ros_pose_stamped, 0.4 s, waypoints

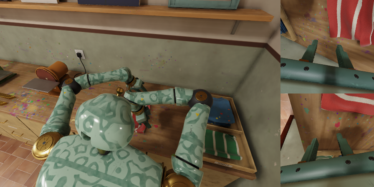R 403 -75 117, 16 -38 -91, 92 39 0, 47. L 627 18 125, 29 -49 -82, 22 87 -45, 47. Base. Camera -17 -161 738, 70 22 -68, 28 -96 -1
right_pose: {position: {x: 0.4029, y: -0.0748, z: 0.1174}, orientation: {x: 0.542, y: 0.814, z: -0.116, w: 0.173}}
right_gripper: {position: 0.0475}
left_pose: {position: {x: 0.6269, y: 0.0178, z: 0.1254}, orientation: {x: 0.072, y: 0.952, z: -0.247, w: 0.168}}
left_gripper: {position: 0.0474}
base: {forward: 0.0000, left: 0.0000, turn_left: 0.000}

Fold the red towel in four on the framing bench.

right_pose: {position: {x: 0.4130, y: -0.0632, z: 0.0974}, orientation: {x: 0.354, y: 0.921, z: -0.072, w: 0.148}}
left_pose: {position: {x: 0.6321, y: 0.0027, z: 0.1040}, orientation: {x: 0.032, y: 0.974, z: -0.159, w: 0.157}}
base: {forward: 0.0000, left: 0.0001, turn_left: 0.000}
